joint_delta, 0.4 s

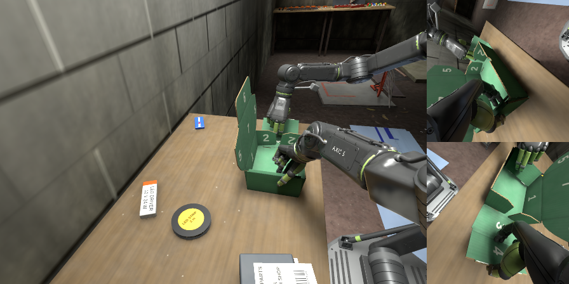R joints 44 37 -46 85 65 -82 -50, 493 -227 828, 1 -33 -95, 18 93 -32, 49, tips 14 12 124, 23 72 124, 7 79 125, -10 40 64, -21 39 58. L joints 78 43 -104 109 55 -40 -14, 467 103 853, 41 20 -89, -9 98 17, 22, tips 12 -26 124, 23 -65 124, 6 -63 124, -10 -42 59, -22 -40 54. Torso joints 443. Base. Camera 471 654 1356, 28 -78 -56, -95 -30 -6

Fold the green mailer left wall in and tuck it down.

R497497497494499502500462t500520498i500489499m499482497r500500496l501500497 L494495493489497495498485t506468488i499514496m500511495r500500499l500500500 B500500501
